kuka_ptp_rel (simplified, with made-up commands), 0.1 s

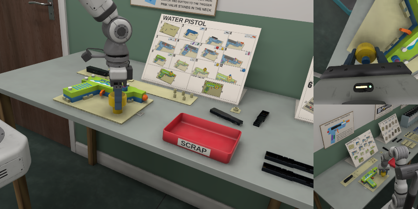R joints 28 14 126 0 38 -165, 415 -189 38, 1 -1 -100, 68 73 1, 56. Torso joints 384. Base. Camera -129 -692 397, 75 49 -44, 57 -82 8

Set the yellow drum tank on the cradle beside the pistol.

GRIP(67.9)
